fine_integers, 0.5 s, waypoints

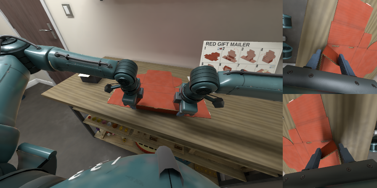R 420 -96 62, 33 1 -94, -94 -2 -33, 52. L 416 114 62, 33 0 -94, 94 1 33, 52. Base. Head 12 42. Camera 111 17 400, 73 16 -67, 21 -98 0
42027,-9554,6187,-20503,20138,-3385,5238,41632,11373,6182,20278,20475,3478,5223,0,0,0,2109,7339

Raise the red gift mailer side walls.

42193,-14640,10227,-19003,22786,-2303,5116,41664,16420,10209,18722,23135,2385,5118,-57,29,-2,2036,7166
